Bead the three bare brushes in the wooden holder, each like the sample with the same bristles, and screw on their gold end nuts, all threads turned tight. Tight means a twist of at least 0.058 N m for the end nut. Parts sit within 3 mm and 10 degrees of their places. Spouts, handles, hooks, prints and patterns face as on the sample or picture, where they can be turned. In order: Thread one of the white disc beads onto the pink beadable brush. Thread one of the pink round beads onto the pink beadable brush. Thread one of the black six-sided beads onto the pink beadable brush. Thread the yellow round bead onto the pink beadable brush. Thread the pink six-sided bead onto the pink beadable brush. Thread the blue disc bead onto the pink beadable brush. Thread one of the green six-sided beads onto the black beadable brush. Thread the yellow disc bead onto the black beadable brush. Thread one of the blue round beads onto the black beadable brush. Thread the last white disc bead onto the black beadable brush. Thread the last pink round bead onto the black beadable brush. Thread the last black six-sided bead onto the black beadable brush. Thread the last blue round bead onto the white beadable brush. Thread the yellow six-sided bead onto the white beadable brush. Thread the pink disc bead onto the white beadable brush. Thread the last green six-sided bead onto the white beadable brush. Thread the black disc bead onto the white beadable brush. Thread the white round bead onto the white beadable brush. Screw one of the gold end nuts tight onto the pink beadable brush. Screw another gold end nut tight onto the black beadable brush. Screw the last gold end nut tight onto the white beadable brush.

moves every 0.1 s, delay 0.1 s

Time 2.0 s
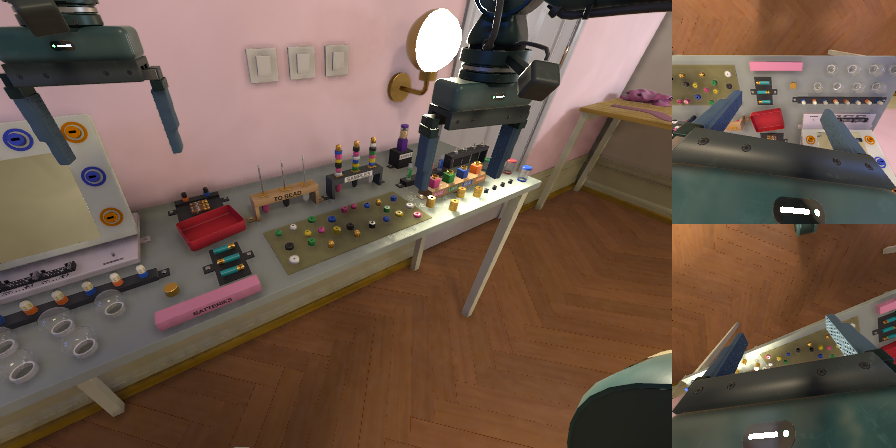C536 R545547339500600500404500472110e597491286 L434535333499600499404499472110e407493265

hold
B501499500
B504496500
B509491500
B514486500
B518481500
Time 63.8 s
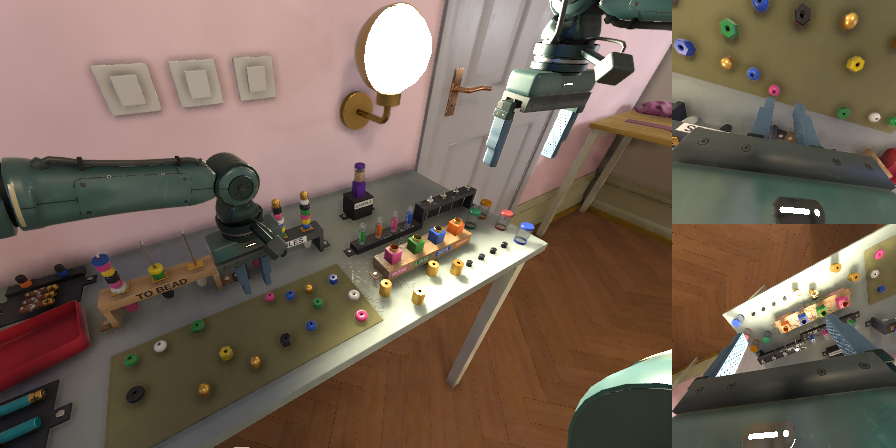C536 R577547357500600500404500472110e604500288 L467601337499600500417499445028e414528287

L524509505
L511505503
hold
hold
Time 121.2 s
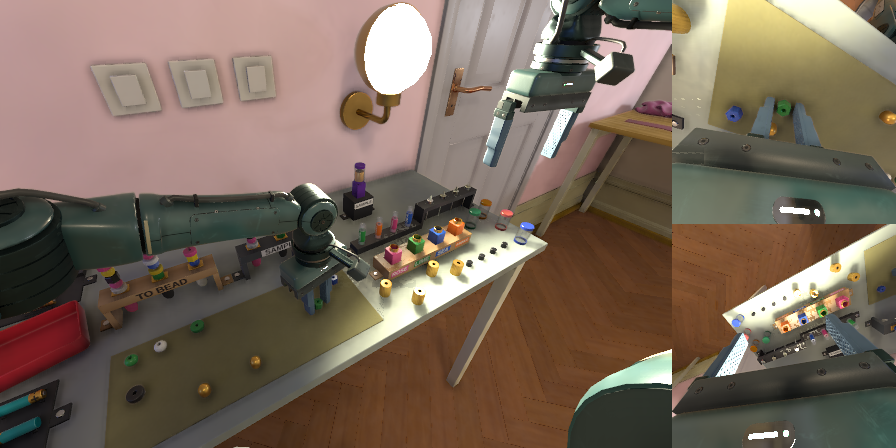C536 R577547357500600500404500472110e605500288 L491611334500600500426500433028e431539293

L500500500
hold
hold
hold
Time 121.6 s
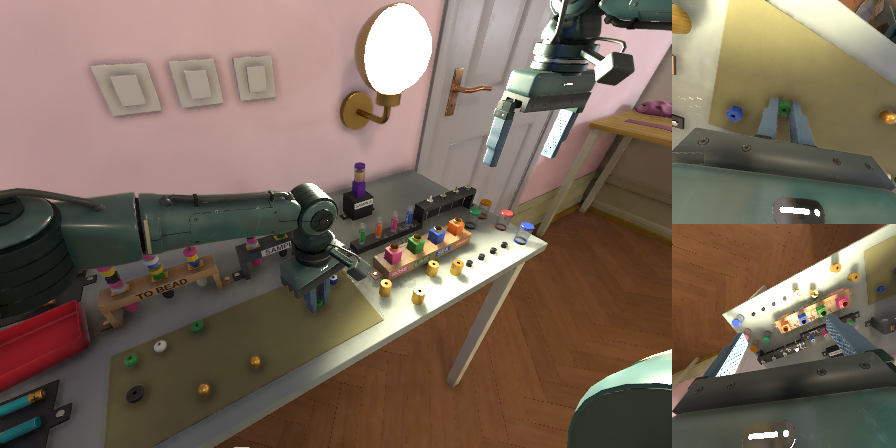C536 R577547357500600500404500472110e605500288 L491611334500600500426500433017e431538293

L500492500
L498482501
L489469502500501500500
L479463504500503500500
L467462507500504500500
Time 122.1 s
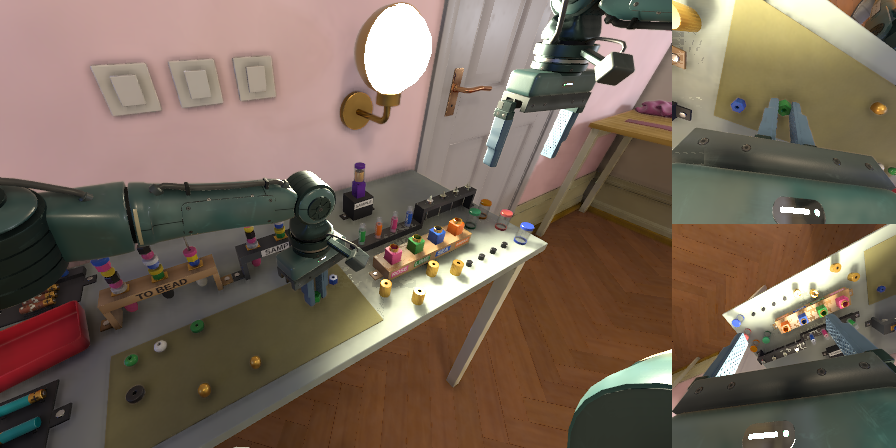C536 R577547357500600500404500472110e604500288 L488602334500600500425500434017e427533292

L458465509500505500500
L453468509499505500500e470483487
L452468509499505500500
L453468509500505501500
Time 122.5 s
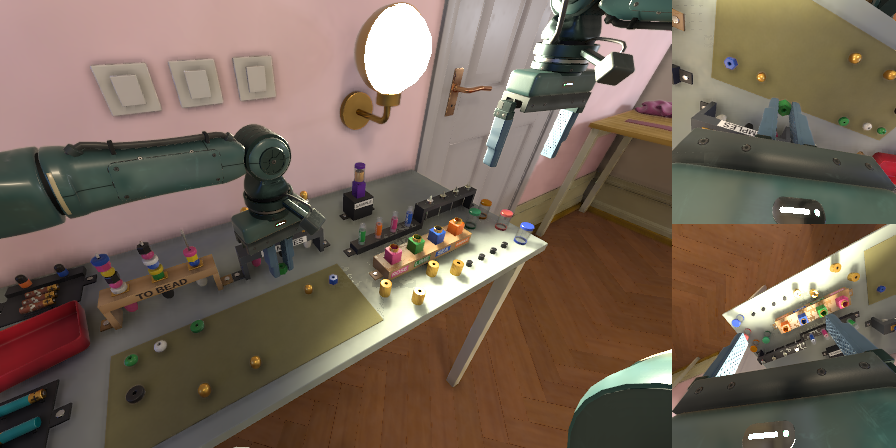C536 R577547357500600500404500472110e605500288 L474589338500600500421500439017e417528288

L453468509500505501500
L453468510500504500500
L452470510500504500500
L453475509500505500500e486490489
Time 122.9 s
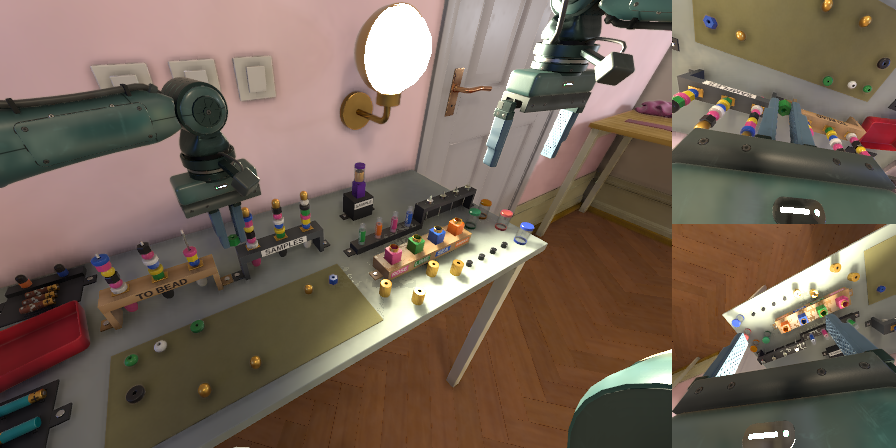C536 R577547357500600500404500472110e605500288 L454576342500600500417500444017e408523283

L455481509500504500500
L463489507
L475496505500501501500
L487499503
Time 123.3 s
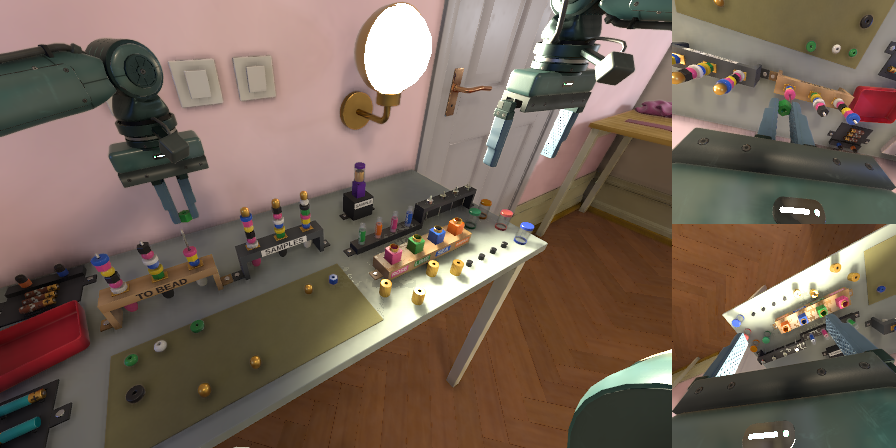C536 R577546357500600500404500472110e605500288 L435567346501600500414501449017e402521279

hold
hold
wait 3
L501501500
hold
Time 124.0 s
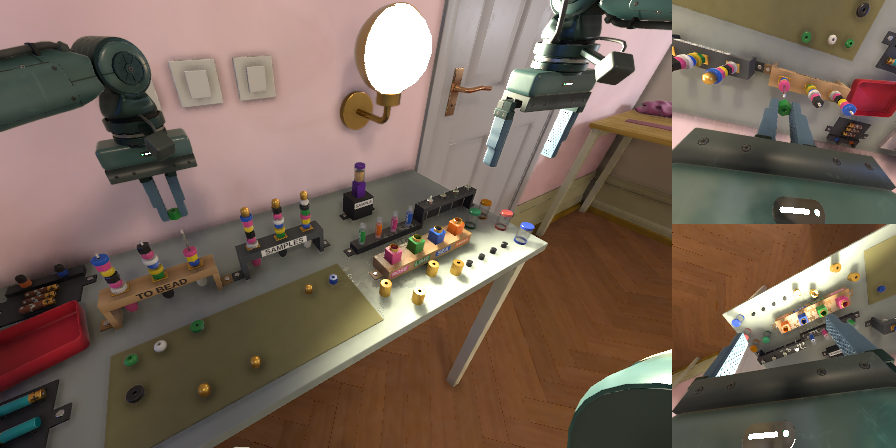C536 R577546357500600500404500472110e605500288 L433567347500600500414500449017e402521279

hold
hold
L500505500
L500511500
L499515500
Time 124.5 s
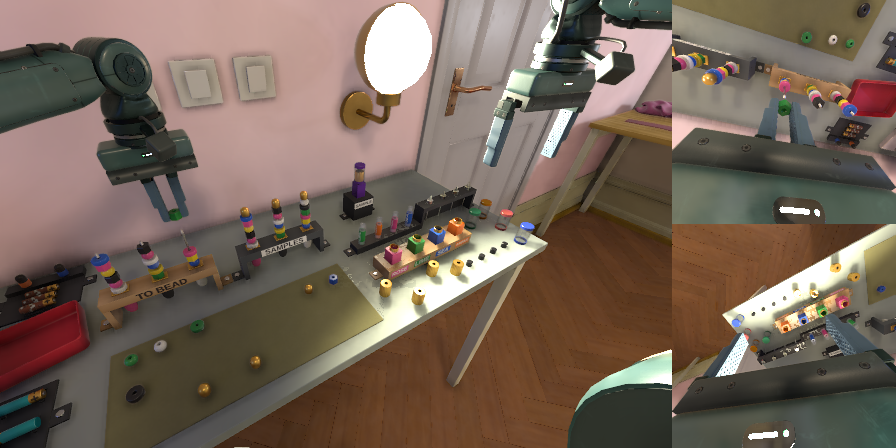C536 R577546357500600500404500472110e604500288 L433568347500600500414500449017e402521279

L499516500
L500514500
L500515500
L500520500
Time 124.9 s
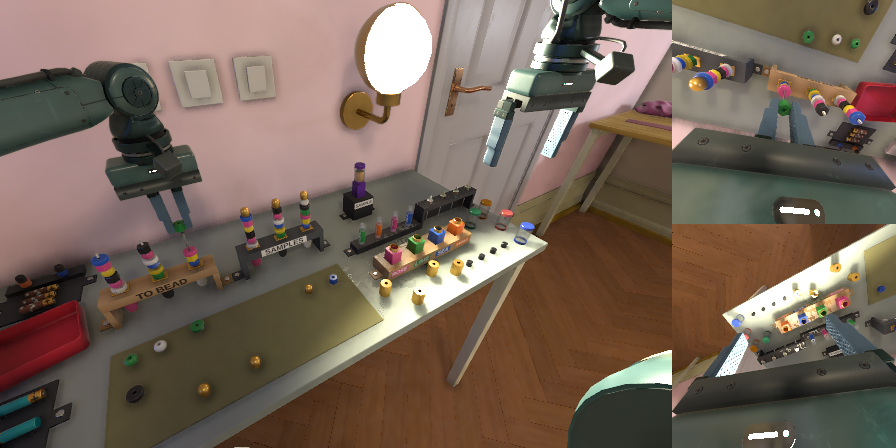C536 R577546357500600500404500472110e605500288 L433575347500600500414500449017e400525279

L500526500e497509500
L500524500e498507500
L500515500500500500510
L500507500
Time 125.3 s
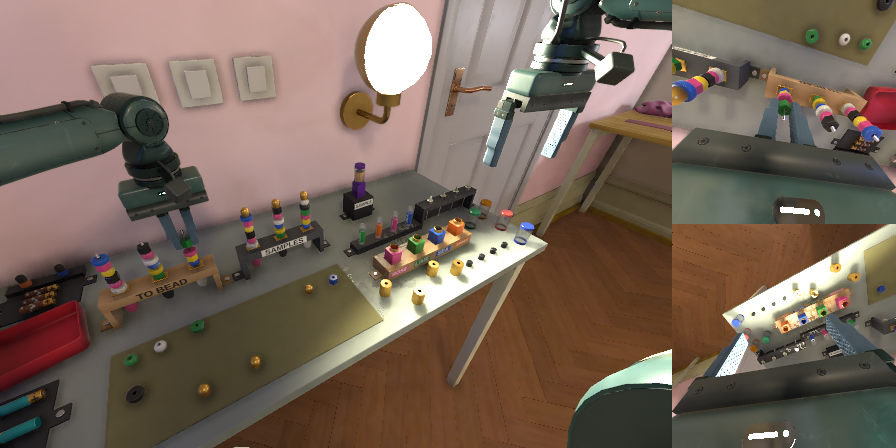C536 R577547357500600500404500472110e605500288 L433584346500600500414500449017e400528280

L500502500
hold
hold
hold
L503499494
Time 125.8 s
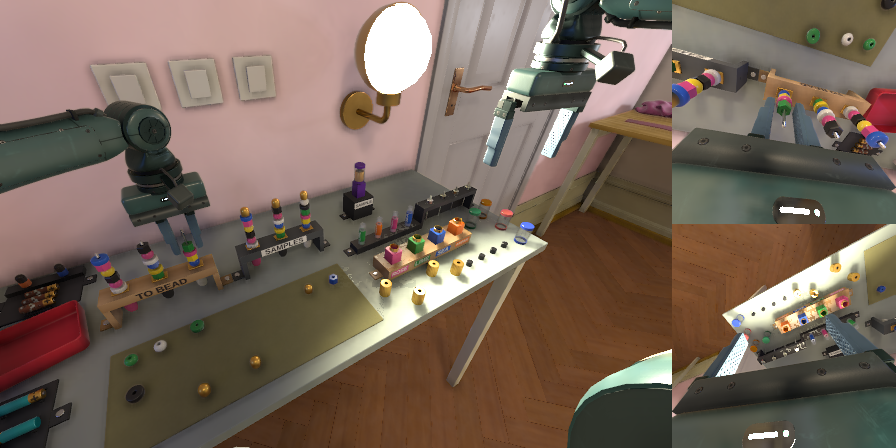C536 R577546357500600500404500472110e604500288 L433585346500600500414500449027e400528280

L507499487
L512499475
L514502464500500500505
L506509457
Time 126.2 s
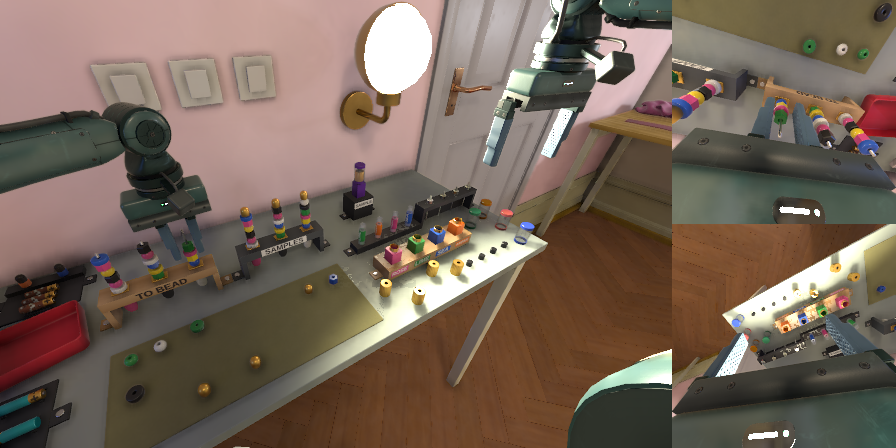C536 R577546357500600500404500472110e604500288 L436585341500600500414500449027e397528277

L495517454500501500500e471502473
L488522454e471505471
L487523454e473508470
L488524455e475509469
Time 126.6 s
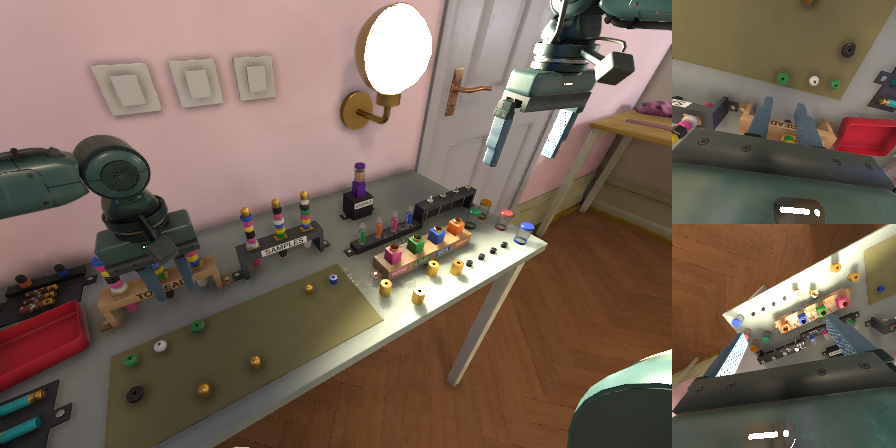C536 R577547357500600500404500472110e605500288 L435591322500600501413500450032e385529267

L488523455500501500500
L487522457
L488520461499501500500
L491516470
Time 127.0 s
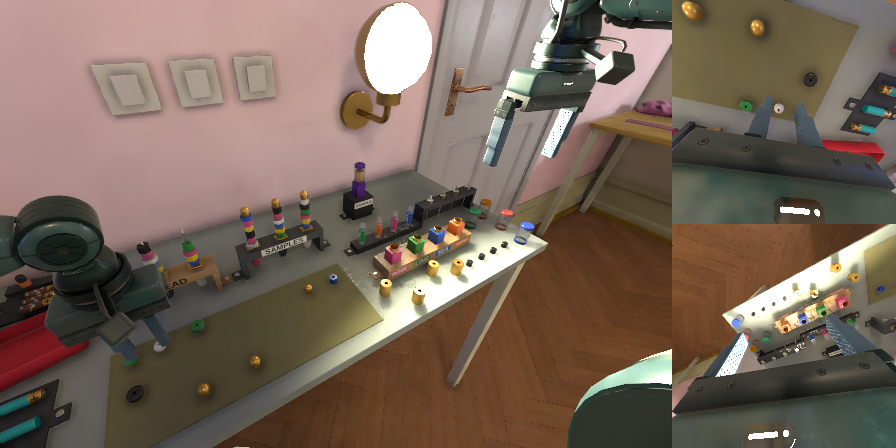C536 R577546357500600500404500472110e604500288 L430600304500600501413500451032e375533254

L495510481
L498505491
L499501497500500500500
hold
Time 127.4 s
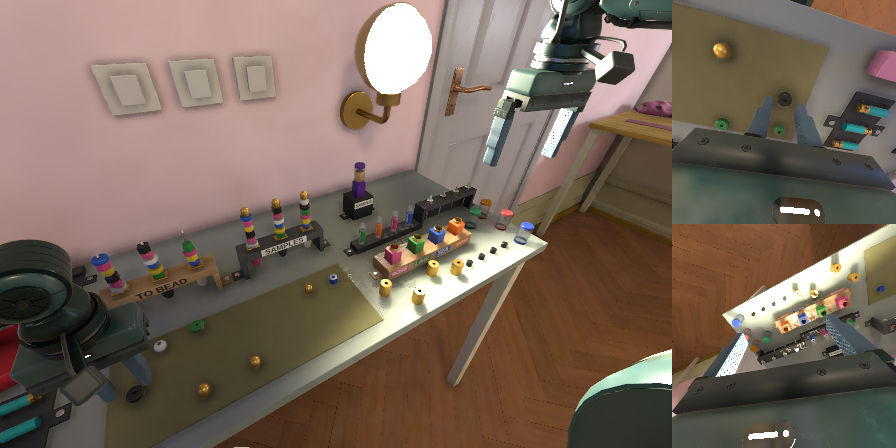C536 R577546357500600500404500472110e604500288 L427605295500600500413500451032e371535247

hold
hold
hold
L500504500
L500508500
